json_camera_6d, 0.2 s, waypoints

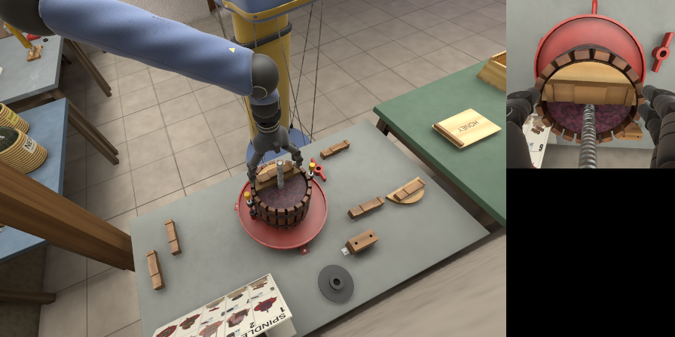R 73 0 792, 16 63 76, 91 -39 13, 145, tips 0 -85 177, 15 83 178, -15 83 178. Base. Camera 1631, -11 -56 -82
{"arm": {"position": [0.073, 0.000, 0.792], "rotation": [-0.381, -0.668, 0.640, 0.910, -0.393, 0.133], "gripper": 0.145, "thumb": [0.000, -0.085, 0.177], "index": [0.015, 0.083, 0.178], "middle": [-0.015, 0.083, 0.178]}, "base": [0.000, 0.000, 0.000]}

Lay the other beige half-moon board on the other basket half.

{"arm": {"position": [0.092, -0.028, 0.771], "rotation": [-0.382, -0.668, 0.638, 0.910, -0.393, 0.133], "gripper": 0.146, "thumb": [0.000, -0.085, 0.177], "index": [0.015, 0.083, 0.179], "middle": [-0.015, 0.083, 0.178]}, "base": [0.000, 0.000, 0.001]}
